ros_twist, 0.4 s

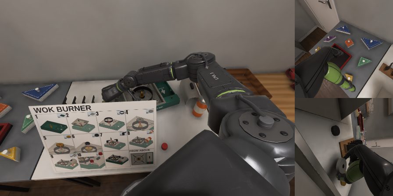R 579 -144 35, 54 -1 -84, 4 100 1, 28, tips 15 16 124, 15 76 125, 6 44 69, -10 40 61, -21 40 55. L 615 331 321, -4 -41 -91, -84 -48 25, 96, tips 15 12 123, 21 -106 124, 4 -106 125, -13 -107 122, -28 -104 102. Base. Head -36 51. Camera 87 -44 614, 51 -37 -78, -59 -81 0

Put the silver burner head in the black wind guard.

right_twist: {linear: {x: -0.037, y: -0.058, z: 0.205}, angular: {x: 0.00, y: 0.00, z: 0.02}}
right_gripper: {position: 0.014}
right_thumb: {thumb_x: 0.000, thumb_y: 0.000, thumb_z: 0.000}
right_index: {index_x: 0.000, index_y: 0.000, index_z: 0.000}
right_middle: {middle_x: 0.000, middle_y: 0.000, middle_z: -0.010}
right_ring: {ring_x: 0.000, ring_y: 0.002, ring_z: -0.006}
right_little: {little_x: -0.002, little_y: 0.001, little_z: -0.008}
left_twist: {linear: {x: 0.000, y: 0.000, z: 0.000}, angular: {x: 0.00, y: 0.00, z: 0.00}}
left_gripper: {position: 0.096}
left_thumb: {thumb_x: 0.000, thumb_y: 0.000, thumb_z: 0.000}
left_index: {index_x: 0.000, index_y: 0.000, index_z: 0.000}
left_middle: {middle_x: 0.000, middle_y: 0.000, middle_z: 0.000}
left_ring: {ring_x: 0.000, ring_y: 0.000, ring_z: 0.000}
left_little: {little_x: 0.000, little_y: 0.000, little_z: 0.000}
cmd_vel: {linear: {x: 0.000, y: 0.000}, angular: {z: 0.000}}
head: {pan: 0.00, tilt: 0.00}
